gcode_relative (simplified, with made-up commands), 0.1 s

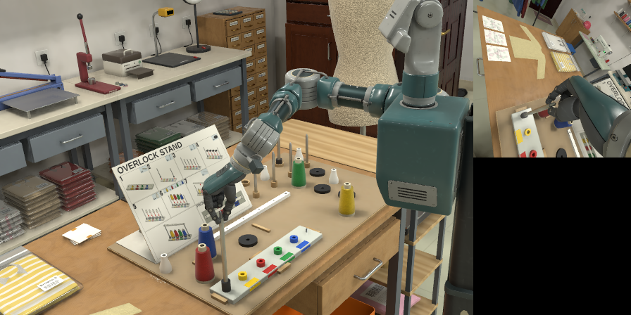R 465 195 244, 0 0 -100, 86 51 0, 0, tips 8 39 124, 22 55 125, 6 44 70, -10 41 62, -22 41 56. Base. Camera -172 1251 941, 44 -80 -40, -89 -46 -6

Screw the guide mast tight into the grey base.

G91 G1 X0.0 Y0.3 Z-0.1
